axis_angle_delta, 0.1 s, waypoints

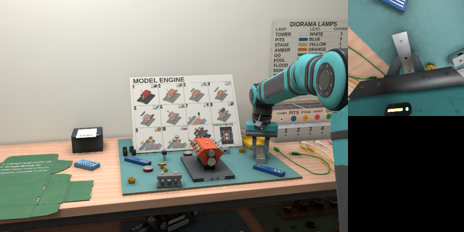R 782 155 25, 0 0 -100, 0 100 0, 30. Camera -433 289 473, 96 15 -24, 15 -99 -1

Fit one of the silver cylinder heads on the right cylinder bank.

position: -0.3 0.3 1.5; gripper: 2.0
